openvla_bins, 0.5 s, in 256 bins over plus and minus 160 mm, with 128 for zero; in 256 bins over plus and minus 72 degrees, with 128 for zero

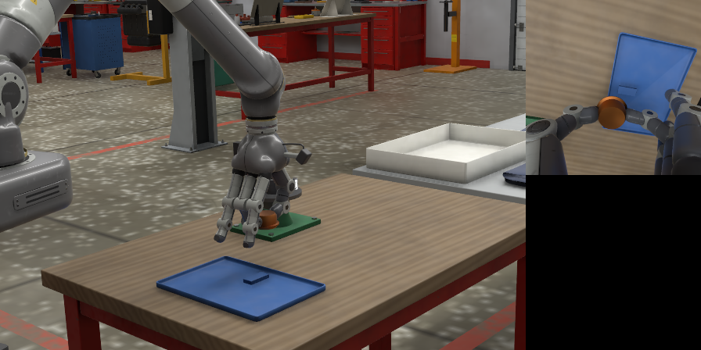R 4 90 1658, 4 97 24, -58 22 -79, 37, tips 0 -33 157, 30 94 176, 0 27 160, -30 102 174. Base. Camera 599, -4 -97 -24

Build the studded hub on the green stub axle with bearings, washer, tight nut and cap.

133 83 208 128 128 128 37 128 128 128 128 128 128 128 128 128 128 128 128 128 128 128
